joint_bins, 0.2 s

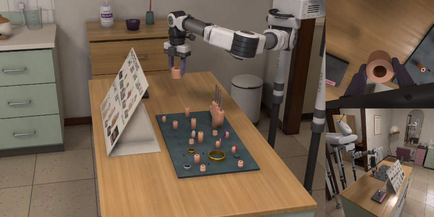R joints -40 98 83 115 -100 -93 72, 659 -137 154, 0 0 -100, -54 84 0, 48. Torso joints 668. Base. Camera 1308 1527 825, -30 -85 -43, -94 33 0

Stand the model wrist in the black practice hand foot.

159 134 132 95 125 127 91 88 128 128 128 128
